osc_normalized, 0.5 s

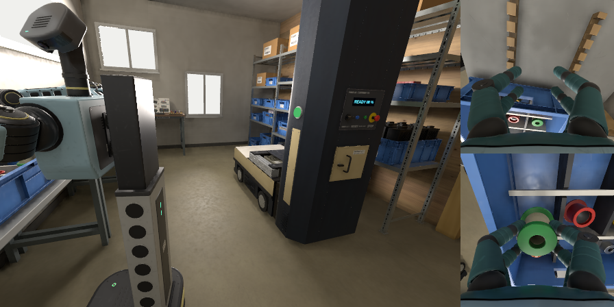R 422 -187 949, 0 0 -100, 98 21 0, 33, tips 19 -24 130, 19 25 130, -19 25 131, -19 -26 130. L 476 382 990, 0 0 -100, 92 39 0, 47, tips 19 32 131, 19 -32 131, -19 -31 131, -19 32 130. Base. Camera -350 679 1220, -11 -95 -30, -99 11 3

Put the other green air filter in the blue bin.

[-0.001, 0.001, -0.045, 0.000, 0.000, 0.000, 0.67, 0.000, 0.000, 0.000, 0.000, 0.000, 0.000, 0.000, 0.000, 0.000, 0.000, 0.000, 0.000, 0.000, 0.000, 0.000, 0.000, 0.000, 0.000, 0.15, 0.000, 0.000, 0.000, 0.000, 0.000, 0.000, 0.000, 0.000, 0.000, 0.000, 0.000, 0.000, 0.000, 0.000, 0.000]
